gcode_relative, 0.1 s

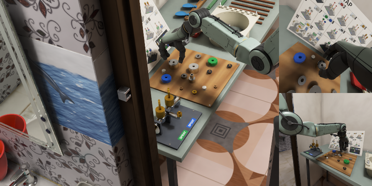R 482 503 54, 0 0 -100, 42 91 0, 52, tips 19 21 149, 31 92 150, 8 92 150, -13 49 80. Camera -1084 283 1347, 71 18 -68, 15 -98 -10

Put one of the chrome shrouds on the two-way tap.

G91 G1 X-0.3 Y0.1 Z-5.6 A0.0 B0.0 C0.0 S51.9
